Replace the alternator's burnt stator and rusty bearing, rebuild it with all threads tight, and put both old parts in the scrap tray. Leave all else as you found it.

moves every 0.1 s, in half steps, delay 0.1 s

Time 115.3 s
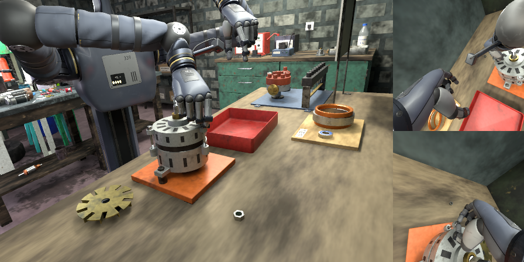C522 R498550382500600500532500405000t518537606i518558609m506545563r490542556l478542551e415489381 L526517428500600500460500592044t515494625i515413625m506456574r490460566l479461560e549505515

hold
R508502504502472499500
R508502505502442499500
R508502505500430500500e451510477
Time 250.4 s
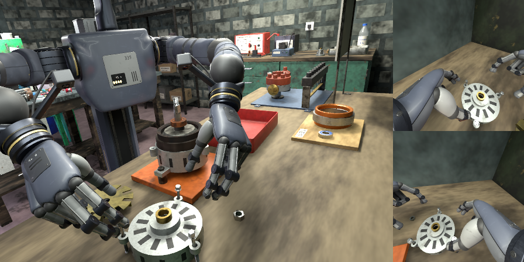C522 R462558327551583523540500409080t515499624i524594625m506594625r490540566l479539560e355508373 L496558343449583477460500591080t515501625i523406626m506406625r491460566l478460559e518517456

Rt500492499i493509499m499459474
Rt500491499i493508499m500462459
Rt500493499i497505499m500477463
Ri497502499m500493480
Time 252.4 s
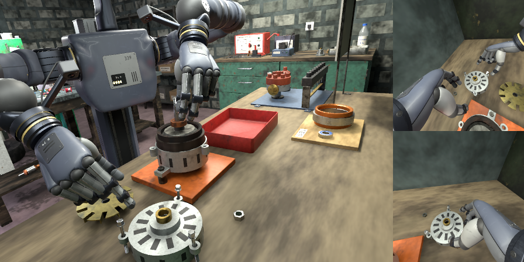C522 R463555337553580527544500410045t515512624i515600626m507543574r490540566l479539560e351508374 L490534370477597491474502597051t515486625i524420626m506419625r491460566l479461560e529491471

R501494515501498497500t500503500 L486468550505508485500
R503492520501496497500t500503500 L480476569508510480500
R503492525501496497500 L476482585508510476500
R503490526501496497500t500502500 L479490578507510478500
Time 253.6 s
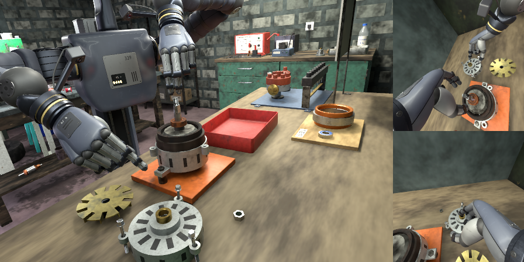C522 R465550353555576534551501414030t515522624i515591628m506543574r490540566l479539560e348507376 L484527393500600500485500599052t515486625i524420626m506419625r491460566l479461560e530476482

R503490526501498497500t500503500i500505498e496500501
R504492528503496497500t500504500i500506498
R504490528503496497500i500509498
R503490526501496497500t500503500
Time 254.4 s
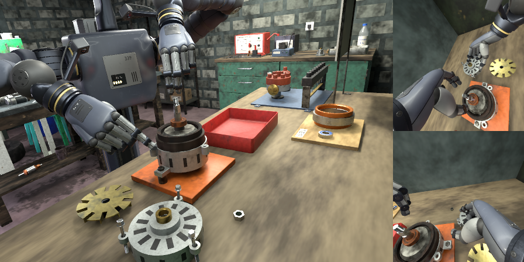C522 R467546365557572539556501417028t516529625i515601625m507543574r490540566l479539560e346507376 L484527393500600500485500599052t515486625i524420626m506419625r491460566l479461560e530476482

R503490526501496497500
R504490528501496497500
R504492528503496497500t499502500
R503492526503496497500
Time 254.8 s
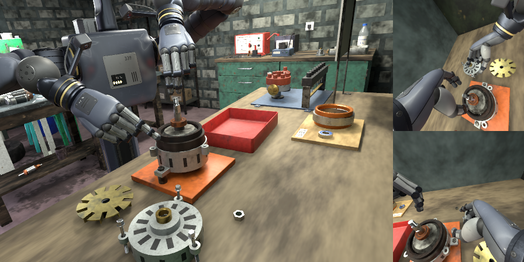C522 R468543371557571541558501419026t516532625i515601625m507543574r490540566l479539560e345506377 L484527393500600500485500599052t515486625i524420626m506419625r491460566l479461560e530476482

R503492526503496497500t500502500
R505490526501496496500t500503500
R504492528501496496500
R504494528501496497500t500503500
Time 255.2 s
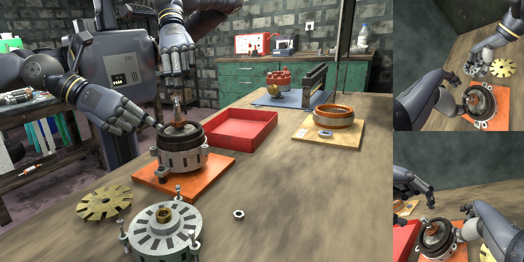C522 R469541377558568544561500420023t515535625i515601625m507543574r490540566l479539560e345507377 L484527393500600500485500599052t515486625i524420626m506419625r491460566l479461560e530476482

R503494526503496497500t500503500
Rt500503500
R501498504t500503500
Rt500503500
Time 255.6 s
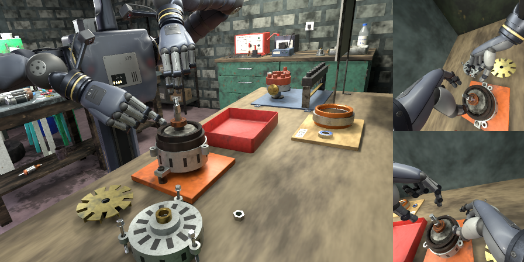C522 R469541381558567546562500422019t515538625i515601625m507543574r490540566l479539560e345507377 L484527393500600500485500599052t515486625i524420626m506419625r491460566l479461560e530476482

Rt500504500
Rt500507498i500494502
Rt503526487i501471503m500500497r500500498l500500498
Rt499500500i500501500m499500500r500501500l501500500
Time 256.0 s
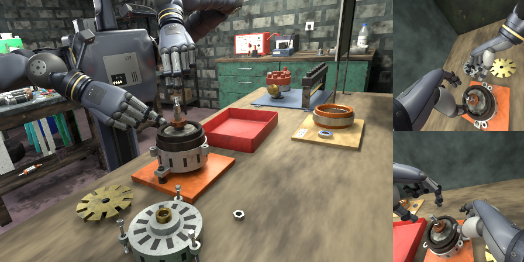C522 R469540381558567546562500422010t516545623i515597626m507543574r490540566l479539560e345507377 L484527393500600500485500599052t515486625i524420626m506419625r491460566l479461560e530476482

Rt499493503i500505498m500500501r500500501
Ri499510497r500500501l500500501
Ri500503499
Ri500505498
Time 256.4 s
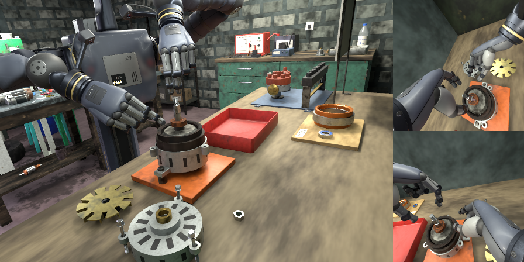C522 R469540381558567546562500422009t515544624i515592627m506543574r490540566l479539560e345507377 L484527393500600500485500599052t515486625i524420626m506419625r491460566l479461560e530476482

Ri500505498
hold
Rt500501500
Rt503520490i501483501m500500498r500500498l501500498
Rt506537476i502460497m500500497r500500497l501500497
Rt507540468i504450490m500500497r500500497
Rt504525481i506456479m500500497r500500497l501500497
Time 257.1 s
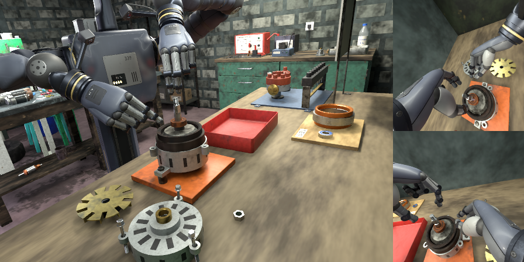C522 R469540381558567546562500422000t518562615i516573629m507544573r490540564l479539558e345507377 L484527393500600500485500599052t515486625i524420626m506419625r491460566l479461560e530476482

R501502504t502517488i506463478m500500497r500500497 L501514502
R506506506t502511492i505472485m500500497r500500497l500500498 L501534502
R509508507t501504496i503481492m500500497r500500497l500500498 L502546499
R508508505t499496501i501489497m500500497l500500498 L502550499
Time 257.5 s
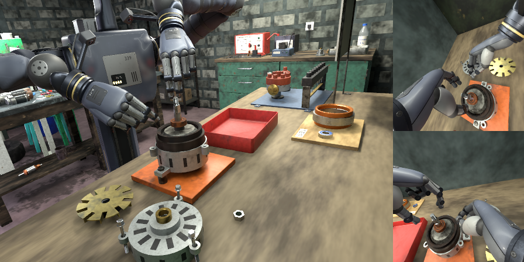C522 R470541382558567546562500422000t518564614i517568626m506545570r490540561l479539555e346507376 L484530394500600500485500599052t515486625i524420626m506419625r491460566l479461560e530478482

R509508507t496477509i497499502m500498505r500500506l500500505 L501552502
R509508507 L501552502e505518492
R507510508t497481507i499496502 L500548500e504516492
R507510508i501490500 L500544500e504516492
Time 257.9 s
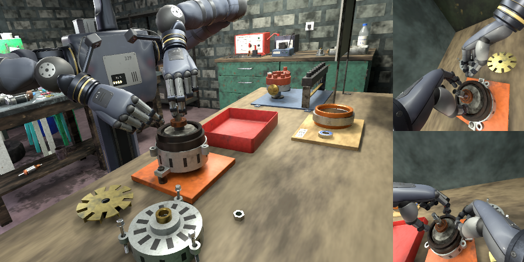C522 R472543383558567546562500422000t516547621i515567627m507543573r490540564l479539558e348507375 L484542394500600500485500599052t515486625i524420626m506419625r491460566l479461560e532483480

R509508507i502487498 L500530500
R509508507t500495501i501490498 L500512500
R508510505t502514493i504475490m500500498r500500499l500500499
R508508505t505532482i508462477m500500497r500500497l500500497
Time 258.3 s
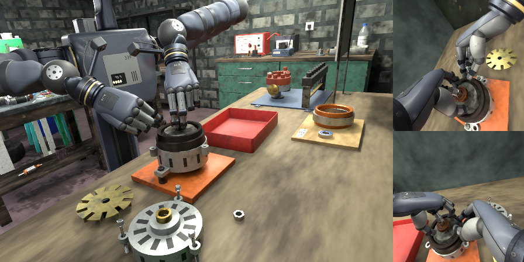C522 R473545385558567546562500422000t515539623i517555626m506543574r490540566l479539559e350508374 L484548393500600500485500599052t515486625i524420626m506419625r491460566l479461560e532485479

R506508506t507541471i511458465m500500497l501500497
R506512506t500495502i500504501m500500502r500500502l500500502
R506514506t502494503i500505502
R506518504t503495502i500505502
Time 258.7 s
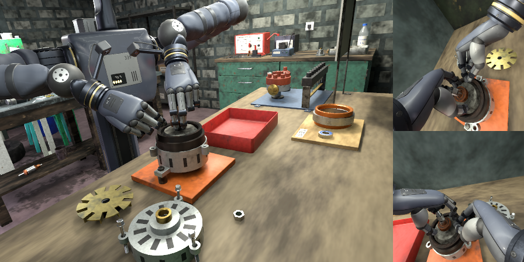C522 R475547386558567546562500422000t512543621i517549625m507543572r490540564l479539557e352509374 L484548394500600500485500599052t515486625i524420626m506419625r491460566l479461560e532485479

R503522503t501499501
R503524501i500499500e506506498
R501520502
hold
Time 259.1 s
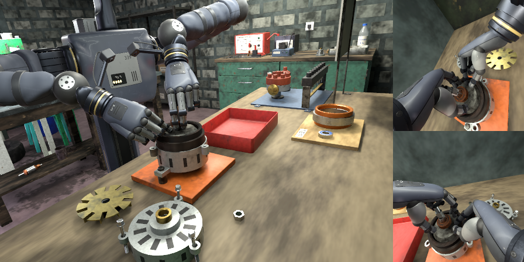C522 R476551387559566546562500422000t516539623i517554626m506543574r490540566l478539560e353511373 L484548393500600500485500599052t515486625i524420626m506419625r491460566l479461560e532485479

Rt498500501i500498500 Lt500498500i500501500m500501500
R500512500 Lt500494500i500505500m500505500
Rt498501500 L502500499
Rt497502500 Lt500495500i500505500m500505500
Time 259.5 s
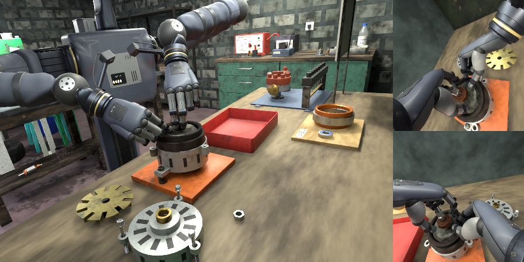C522 R476552387559566546562499422000t518540624i517553626m506543574r490540566l478539560e353511373 L484548394500600500485500599048t515484625i524422626m506421625r491460566l479461560e532485479

Lt500495500i500506500m500505500
Rt497503500i499498499 Lt500495500i500506500m500505500
Rt498508497i501488496m500500499r500500499l500500499 Lt500495500i500506500m500505500
Rt500527487i505469484m500500497r500500497l501500497 Lt500498499i500502499m500501499
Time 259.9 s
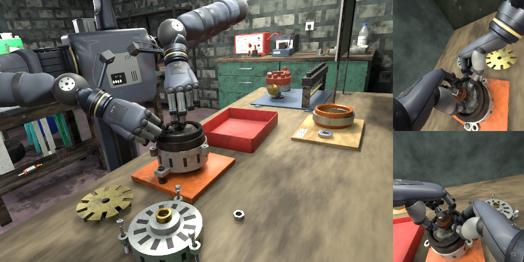C522 R476552387559566546562499422000t518541624i517552626m506543574r490540566l478539560e353511373 L484548394500600500485500599036t515478625i524428626m506427626r491460566l479461560e532485479

Rt504543472i510456468 Lt502478493i499511497m500510496r499500498l500499498
Ri510458469m500500497r500500497l501500497 Lt504460483i497521493m499519492r500500497l500500497
Rt504543471i510457467m500500497r500500497 Lt506451475i497527491m499524490r500500497l501500497
Rt505545469i511455464m500500497r500500497l500500498 Lr500500497l501500497
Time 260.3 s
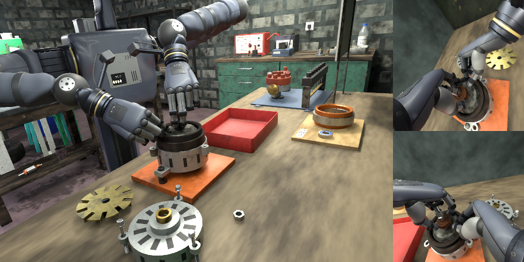C522 R476552387559566546562499422000t519543623i517550625m507543571r491540563l479539556e353511373 L484548394500600500485500599031t516475624i524429625m505429625r490460564l479461558e532485479

Rm500500497r500500497l500500498 Li496528490m500524490r500500497
Rm500500497r500500497l500501498 Lr500500497l500500498
Rt503541471i511454464m500500497r500500497l500501498 Lr500500497l500500498
Rt503541470i512453463m500500497r499501498l500501498
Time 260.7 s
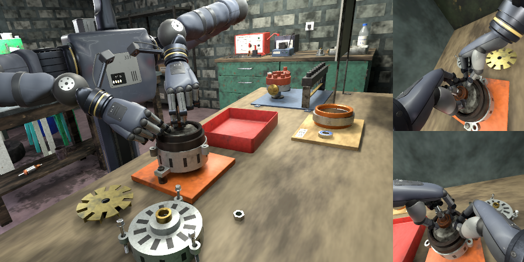C522 R476551387559566546562499422000t520546623i517552626m507544567r491540559l479540554e353511373 L484548394500600500485500599030t516474624i525429625m504430625r490460561l479461555e532485479

Rm500500497l500501498 Lr500499497l500499498
Rt503538473i511456467m500500497r500501498l500501498
Rt501531480i509462476m500500497r500501497l500501498 L503500497
Rt499523486i506469483m500501497l500501498 Lr499499499l500499499
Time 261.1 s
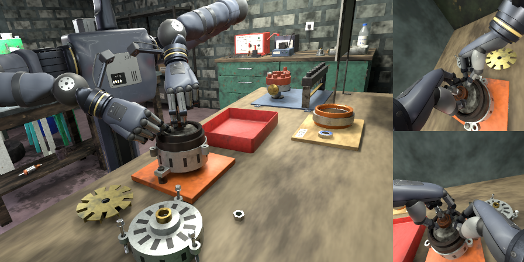C522 R476551387559566546562499422000t521546622i517552626m507544563r490541557l478541551e353511373 L484548394500600500485500599030t516474624i525429625m504430625r491459558l479460552e532485479

Rt498516490i504477489m500501497r500501498l500501498
Rt497508494i502486494m500501497r500501498l500501498
Rt497500498i500496499m500501498r500501498 Lt505452475r500499499l500499499
Rt497498499i500499500m500501502r499502500l500500501
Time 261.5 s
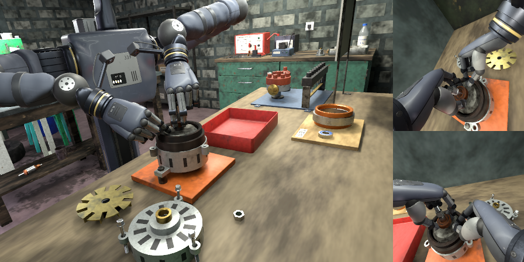C522 R476551387559566546562499422000t518542622i517551625m507545559r490542554l478543549e353512373 L484548394500600500485500599030t516475624i525430625m504430625r490458557l478459552e532485479

Rt498499499m500500505r499501503l501499503 L503496497
Rm500499506r500500505l501498504 L503492497
Rm500499505r500499504l501498504 L503490497
Rm500499504r500499503 L504486499
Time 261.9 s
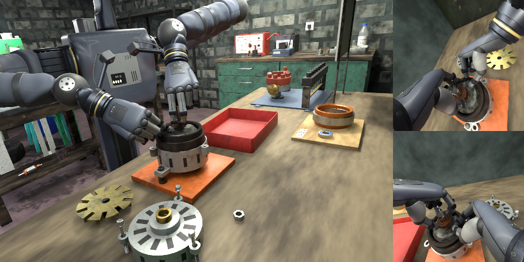C522 R476552387559566546562499422000t517538622i517550625m507545564r490542557l478541552e353512373 L484548394500600501485499599030t516475624i525430625m504430625r490458556l478458551e532485479

Ri500501500r500499502 L504482499
Rl500500501 L502478499
Rm500500501r500500501 L502478499
Rt501522491i503481490 L502478499
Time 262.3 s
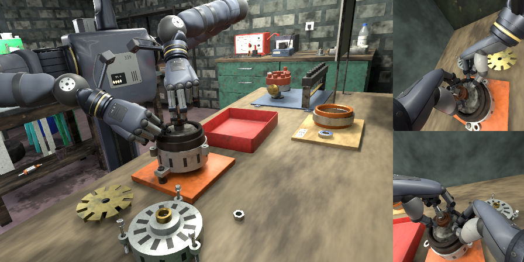C522 R476552387559566546562499422000t517537622i517549625m507544567r490541560l478541554e353512373 L484546394500600500485500599030t515474624i525429625m504430625r490458556l478458551e532484479

Rt504539479i508465475m500500499 L502472499
Rt506545471i510458465m500500498r500501498l501500498 L501472497
Rt506543472m500500497l501501498 L501476497
Rm500500497r500501497l500501498 L500480500
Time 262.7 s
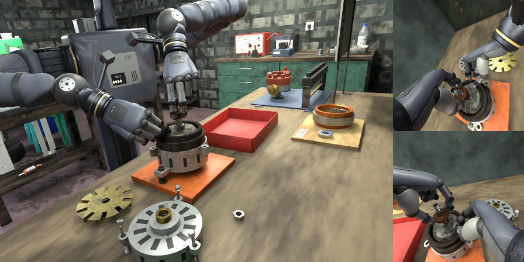C522 R476552387559566546562499422000t516544621i517551625m507544566r490542559l479541553e353511373 L484542393500600500485500599030t515474624i525430625m504430625r490458556l478458551e532483480

Rt507540473i511454464m500501498l500501498 L500482500
Rm500501498r500501498 L503488501
L502490499
L501488497t506453475i496529489r500499500
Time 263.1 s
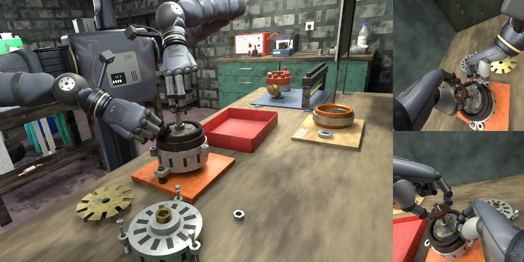C522 R476551387559566546562499422000t514547621i517553626m507545563r490543556l478542551e353511373 L484538394500600500485500599030t514474624i525430625m504430625r490458556l478458551e532481481

Rt508538473i511452463 L500482500
L500476500
L500474500
Ri511451463 L501478502t507454474i492526490m501525488
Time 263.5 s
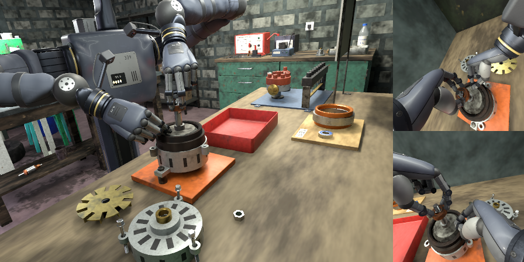C522 R476552387559566546562499422000t513548620i517553626m507545563r490543556l478542551e353511373 L484535393500600500485500599009t513462621i527439623m504437623r490457556l478458551e532481481

Rt509536474 L503498497t508469481i495518493m500512496
L504496494t508472483
Lt506475486i495515494m500508498e496496501
L502512495t505479488i497503500m501508498l500500501
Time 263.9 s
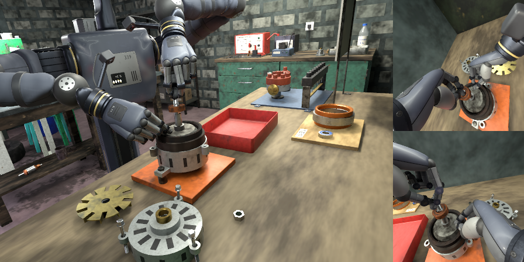C522 R476552387559566546562499422000t513550620i517555626m507545563r490543556l478542551e353512373 L484533394500600500485500599000t515448617i524455618m504450619r490457556l478458551e531480482

Lt505479487i497505498m501508497
L504506492i498508496
R502502495500500500500 L502496495500500500500t506478485m501509495
Lt506476484i498509496
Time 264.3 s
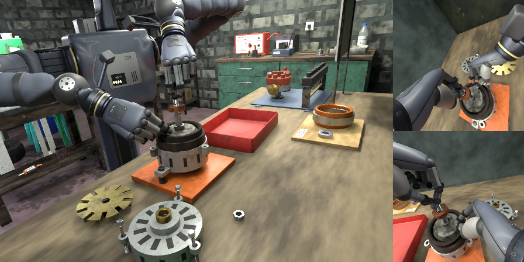C522 R476552387559566546562499422000t513550620i517555626m507545563r490543556l478542551e353512373 L484533394500600499485501599000t515448618i522453620m505450620r490457556l478458552e531479482

L501502497t505477485
R498504501 Lt505474483i496512495m498514494
Lt504474482i494511495m497515493
L500510500t498524507i500485504m500488505r500503510l501503508
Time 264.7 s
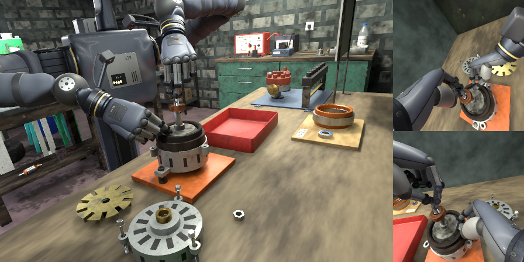C522 R476551387559566546562498422000t513550620i517555626m507545563r490543556l478542551e353512373 L484532394500600499485501599000t516446617i523453622m505450621r490457556l478458552e531479482

Rt508531478i510454468m500501498r499501498l500501499 Lt499533506i503478504m501478505
Rt507524484i509460477m500501497l500501498 Lt498540505i504471504m500470505
Rt505517489i507468484r500501498 Lt498538505i501477502m500476503
Rt504510493i505477490m500501498r500501498l500501498 Lt498537505i499488500m500490500
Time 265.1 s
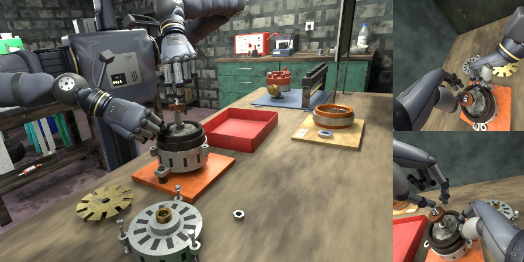C522 R476551387560566546562498422000t512548620i517553626m507546561r490544555l478543550e353512373 L484532393500600498485502599020t516462619i526428626m506425626r490460566l479461559e531479482

Rt504504497i504488496m500501498r500501498 Lt499521502
Rt502497500i502498500l499501499 Lt500503501
Rt501496500i501500500m500499502r500500501l501499502 Lt500496501i499500500
Ri499500500m500498505r500499504l501498504 L500498500t501495501i499501499m501501500
